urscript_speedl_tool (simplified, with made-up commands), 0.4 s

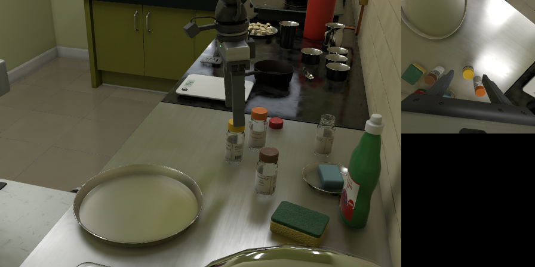R 89 424 886, 10 99 1, -11 0 99, 88. Camera 556, 1 48 88, 100 -3 0

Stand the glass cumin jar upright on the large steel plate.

speedl(in_tool([-0.003, 0.002, 0.150, 0.00, 0.00, 0.00]), a=5)
rq_move(80)
